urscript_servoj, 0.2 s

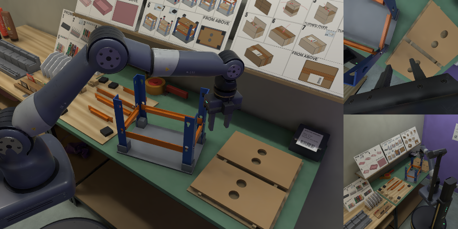R joints 21 57 41 0 83 -96, 636 -216 225, -1 0 -100, 97 -26 -1, 46. Torso joints 541. Base. Camera 120 -721 817, 43 66 -62, 85 -53 2
servoj([0.3599, 0.9868, 0.7105, -0.0006, 1.4542, -1.6675])
rq_move(148)
set_torso([0.541])
set_base([0.000, 0.000, 0.0000])

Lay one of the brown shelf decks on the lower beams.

servoj([0.4060, 1.0625, 0.6746, -0.0033, 1.4099, -1.8747])
